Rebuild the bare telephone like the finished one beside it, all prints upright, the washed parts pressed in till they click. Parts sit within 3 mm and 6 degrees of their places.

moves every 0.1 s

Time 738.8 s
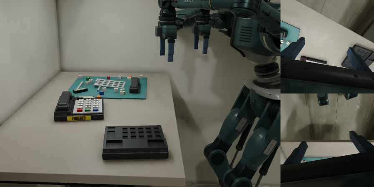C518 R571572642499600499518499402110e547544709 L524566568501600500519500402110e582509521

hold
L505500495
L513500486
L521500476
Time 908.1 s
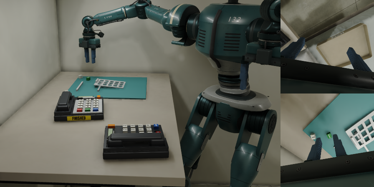C518 R427597681500600499588499452030e501525679 L582566459500600500574500433110e656520467

B489475534
B491481526
B494488517
B497494508
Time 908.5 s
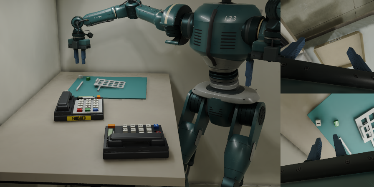C518 R416597676501600499591499459030e490525680 L589566467501600500579500439110e661520481

hold
hold
hold
hold
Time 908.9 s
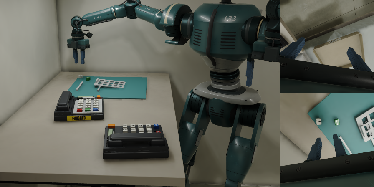C518 R416597676500600499591499459030e489525680 L589566467501600501579500439110e661520482

hold
R497501512500502500500
R495505522500503500500
R495524524500504500500
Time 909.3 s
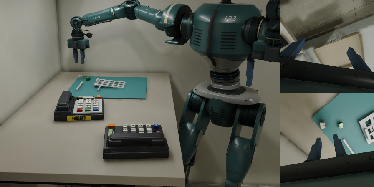C518 R415597681501600499590499457030e488526679 L589567467501600501579500439110e661520482

R496542518500505501500
R497540511501505501500
R499525505501504500500
R500511501
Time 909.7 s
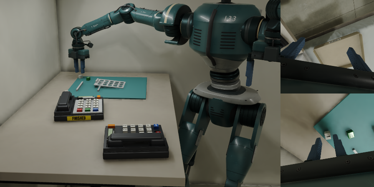C518 R414612686500600499587500451030e484531676 L589566467501600501579500439110e661520482

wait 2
R500500500
R500501500
R500508500500501500500
R501514499
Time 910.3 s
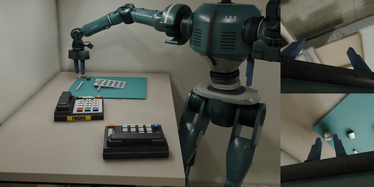C518 R414614686500600499587499451030e483531675 L589566467501600501579500439110e661520482

R501514499500501500500
R500508500
R500503500
R500501500
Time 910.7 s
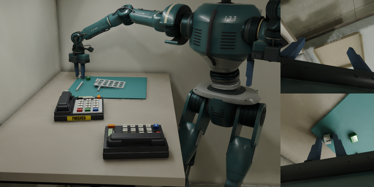C518 R414618685500600499586499450030e482533674 L589566467501600501579500439110e661520482

R500501500500500500470
hold
R500500500
hold
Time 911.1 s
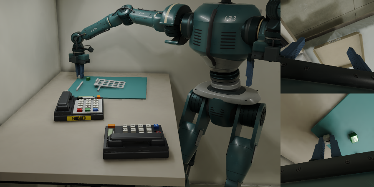C518 R414618685500600499586499450015e481533674 L589566467501600501579500439110e661520482

hold
hold
hold
R500489500
R501477499500499500500
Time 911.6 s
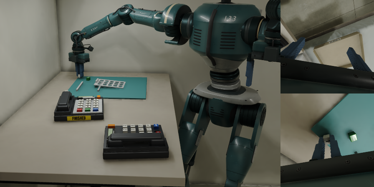C518 R414616685500600499587500450014e482532675 L589566467501600501579500439110e661520482

R503466492499494500500e514489511
R507462481499488500500e519488514
R513466464500481500500
R519475450500477500500
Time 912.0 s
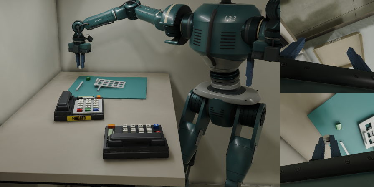C518 R418601675500600500595500469014e489527680 L589566467501600501579500439110e661520482

R522487441499473500500
R524496438499470499500
R524501437499467499500e501501501
R524501437499465500500
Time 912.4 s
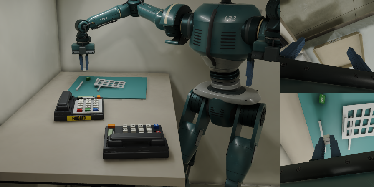C518 R427599649500600499599500513014e493523682 L589566467501600501579500439110e661520482

R523501437499463500500
R524501438500462499500
R524501437500460499500
R524500437499459500500
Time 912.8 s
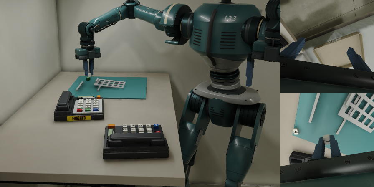C518 R437599623500600500577500564014e487526678 L589566467501600501579500439110e661520482

R523500438499458500500
R523500439499458500500
R524501438499457500500
R524500438499457500500
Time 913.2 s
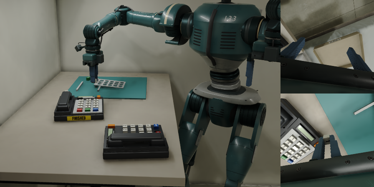C518 R447599597500600499525501597014e476533669 L589566467501600501579500439110e661520482

R523500438500457500500
R523500438500457500500
R523501438500458500500e475526448
R523500438499458500500e479520442
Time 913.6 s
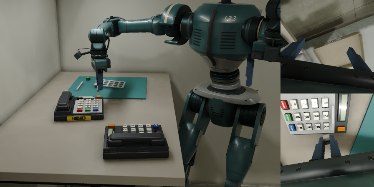C518 R455599574500600500471501596014e464545649 L589567467501600501579500439110e661520482

R523500437499459500500
R524500438499460500500
R524500438500462500500
R524500438500463501500
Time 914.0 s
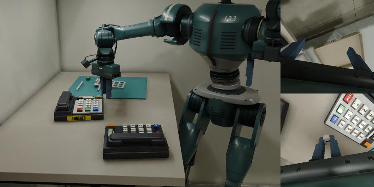C518 R465599548500600499423501564014e459552623 L589566467501600500579500439110e661520482

R524501437499465500500
R523500438499467500500
R523500438499470500500
R524500438499473500500
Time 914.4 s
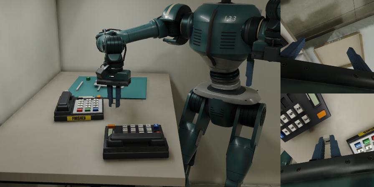C518 R476599518500600500401500516014e462554596 L589566467501600500579500439110e661520482

R524501437499476500500
R523502438499481500500
R519509448499489501500
R515515459
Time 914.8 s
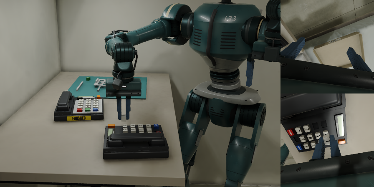C518 R485601495500600500400500492014e474552572 L589567467501600501579500439110e661520482

R508520477
R502521492
R498514500
hold
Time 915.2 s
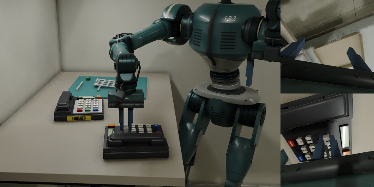C518 R486608491500600499400500493014e479555567 L589566467501600501579500439110e661520482

hold
hold
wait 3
R500500499
hold
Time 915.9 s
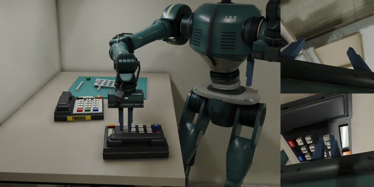C518 R486608491500600499400500493014e479555567 L589566467501600501579500439110e661520482

hold
hold
R499506500
R499512500
R500514500
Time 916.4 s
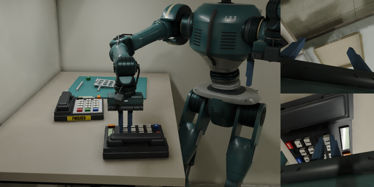C518 R486610491500600499400500493014e480556566 L589566467501600501579500439110e661520482

R500511500
R500511500
R500511500
R500510500
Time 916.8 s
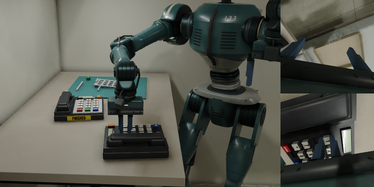C518 R486614491500600499400499493014e480557566 L589566468500600500579500439110e661520482

R500511500
R500511500501500499500
hold
hold
R500505500
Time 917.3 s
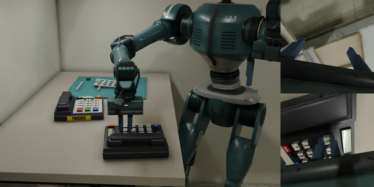C518 R486614491500600499400500493014e480557566 L589566468500600500579500439110e661520482

R500500499
R500499499
hold
hold
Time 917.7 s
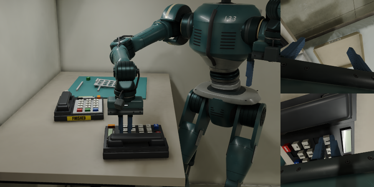C518 R486614491500600499400500493014e480557566 L589566467501600501579500439110e661520482

hold
R500498499500500500510
R500498499500500500505
R500499500
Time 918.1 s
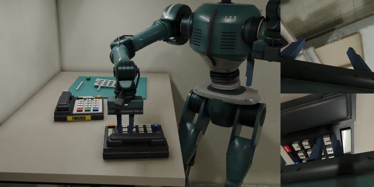C518 R486613491500600499400500493020e480557566 L589566467501600501579500439110e661520482

hold
R500497500
R500479500
R498462502500501500514
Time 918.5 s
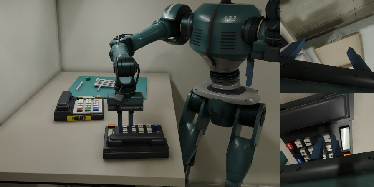C518 R486608491500600499400500493020e480555566 L589566467501600501579500439110e661520482

R489467516500504500500
R480483533500507500500
R471495547500510500500
R467499553500512499500
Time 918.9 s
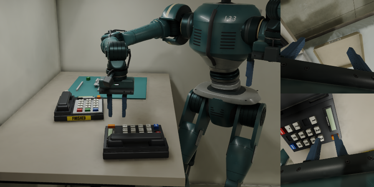C518 R477601505500600499400500505033e470552578 L589566467501600501579500439110e661520482

R466501556501515499500
R465500556501516500500
R465500556501517500500
R466500556500518499500
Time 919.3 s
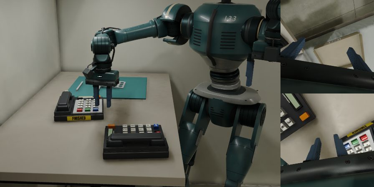C518 R462600529500600499404500528033e461553602 L589566467501600501579500439110e662520482

R466501555500519499500
R465500556501520500500
R466500555501520500500
R465500555501520500500
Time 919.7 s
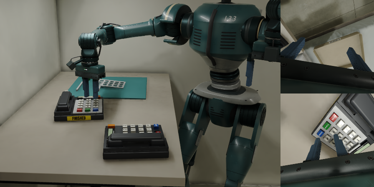C518 R450601550500600499414501551033e459551625 L589566467500600501579500439110e662520482

R465500555501519500500
R465500556500519500500
R466500556500519500500
R466500556500518500500
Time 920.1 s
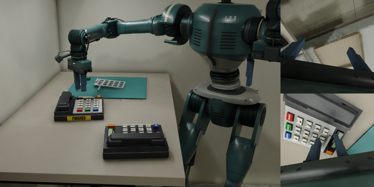C518 R434601576500600499434501575033e462546644 L589566467500600501579500439110e661520482

R465500555501517500500
R465501555501516500500
R465502555500515500500
R467506554500513500500
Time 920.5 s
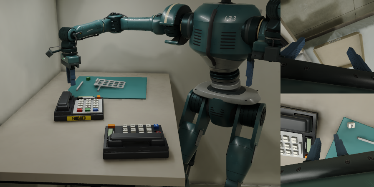C518 R421601596500600499451501587033e467541656 L589566467501600501579500439110e662520482

R472515546500510500500
R478524535501507500500
R486526522
R493522510500501501500
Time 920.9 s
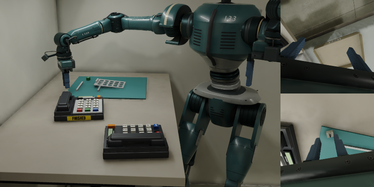C518 R411611612501600499461501592033e469541659 L589566467501600501579500439110e662520482

R498513503
hold
hold
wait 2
R500504502500499500500
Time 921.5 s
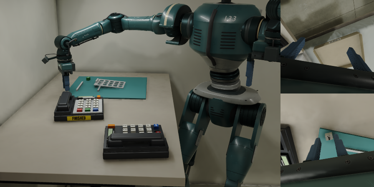C518 R411613613500600499461501592033e469541659 L589566467501600501579500439110e661520482

R500508504500498500500
R500510504
R500508502500499500500
R500507500
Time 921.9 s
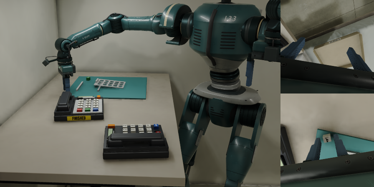C518 R411616614500600499459501591033e469542659 L589566467501600501579500439110e661520482

R500506499
R500504500
hold
hold
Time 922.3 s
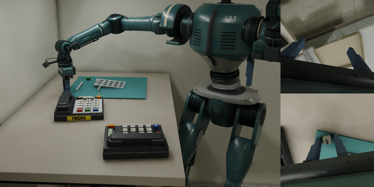C518 R411618614500600499459501591033e468542658 L589566467501600501579500439110e661520482

R500500500500500500466
hold
hold
hold
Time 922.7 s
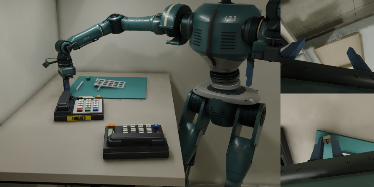C518 R411618614500600499459501591020e468542658 L589566467501600501579500439110e661520482

hold
hold
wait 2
R500489499
R501478498500499500500
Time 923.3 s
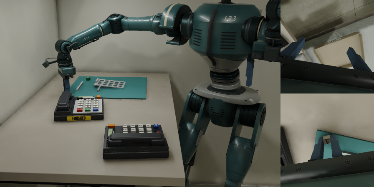C518 R411616614500600499459501591018e469542658 L589566467501600501579500439110e661520482

R505466493500493500500
R510462485500487500500
R520466470500480500500
R529475457500475499500
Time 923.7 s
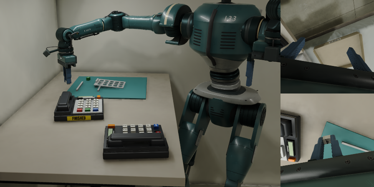C518 R415602607500600499443500582018e469540660 L589566467501600501579500439110e661520482

R534487449500471499500
R535496447500468500500
R536501446500465500500e488509476
R537500445499464499500e487509470
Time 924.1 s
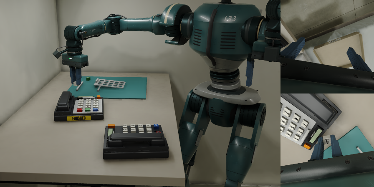C518 R430599585500600500413500549018e465543652 L589566467501600501579500439110e661520482

R537500445499462499500e487509466
R536501447500460500500e488511462
R536500446500459500500e490514459
R537500447499459500500e492513455
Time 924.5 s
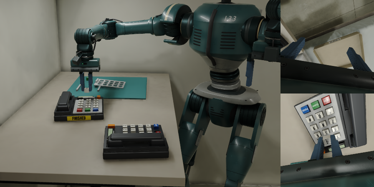C518 R445598562500600500400500493018e460548636 L589566467501600501579500439110e661520482

R537501446499459499500e494510451
R536500446499459500500
R536500446500460500500
R536500446500460500500
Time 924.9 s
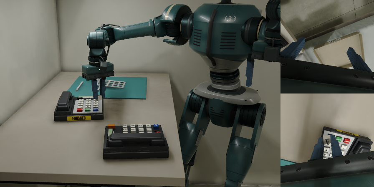C518 R460599540500600499421500438018e458552615 L589566467501600501579500439110e661520482

R536500446499462500500
R536500446499463500500
R536500447500466500500
R536500446500468500500
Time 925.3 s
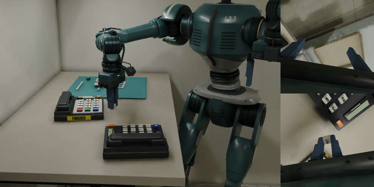C518 R473599520500600500459500409018e464552591 L589566467501600500579500439110e661520482

R536501446499471500500
R535503447499475500500
R530510456499481500500
R523517467499486500500
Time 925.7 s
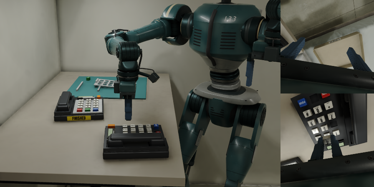C518 R490600495501600500500500400018e476551569 L589566467501600501579500439110e661520482

R512521483499493500500
R504521494
R499513499
R499505501500500500500
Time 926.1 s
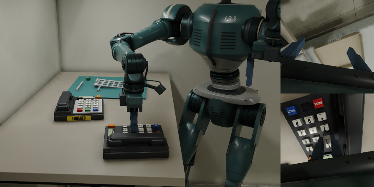C518 R492608491500600499506499400018e480554566 L589566467501600501579500439110e661520482

hold
hold
R500506500
R500511500
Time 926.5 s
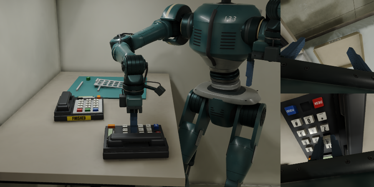C518 R492609491500600499506499400018e480555566 L589566467501600501579500439110e661520482

R500512500
R500509500
R500511500
R500513500
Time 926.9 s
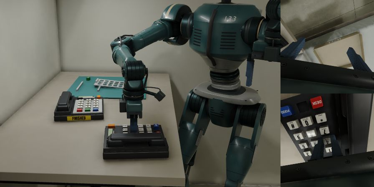C518 R492613491500600499506499400018e481557566 L589566467501600501579500439110e661520482

R500512500
R500513500
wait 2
R500506500
R500500500
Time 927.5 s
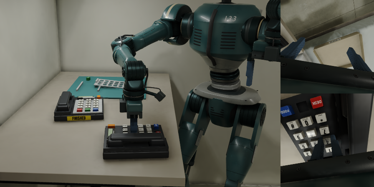C518 R492613491500600499506499400018e481557566 L589566468500600500579500439110e661520482

R500499500
hold
hold
hold
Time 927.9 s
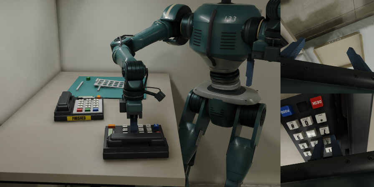C518 R492613491500600499506499400018e480556566 L589566467501600501579500439110e661520482

R500499499
R500500498500500500510
R500500498500500500503
R500499499
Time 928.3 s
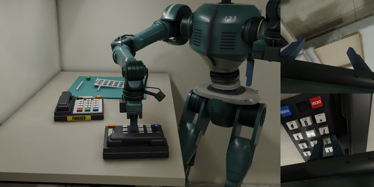C518 R492613491500600500506500400022e481556565 L589566467501600501579500439110e661520482

R500495499
R500487500
R500475500
R499468503500500500508
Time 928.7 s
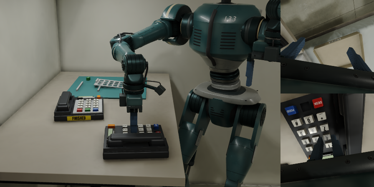C518 R492606491500600499506499400021e480554565 L589566467501600501579500439110e661520482

R493475518500503500500
R486487536500507500500
R481495551500511500500
R479498558500513500500
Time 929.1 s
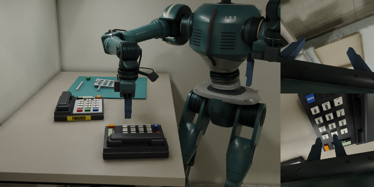C518 R487601507500600499495499400030e470552577 L589566467501600501579500439110e661520482

R478500561501515499500
R478501562501517499500
R478501562501519500500
R478500562501521500500
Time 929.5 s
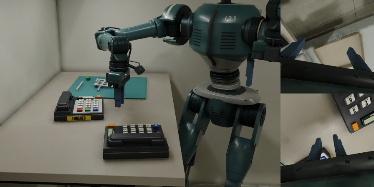C518 R477601532499600499470499405030e460553602 L589566467501600501579500439110e661520482

R478500562501522499500
R478500562500522499500
R477501562500523500500
R478500561501524500500
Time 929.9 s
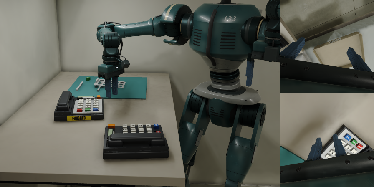C518 R468601558500600499441499419030e459550630 L589566467501600501579500439110e661520482

R478500561501524499500
R478500561501524499500
R477500561501524500500
R478500561501524500500
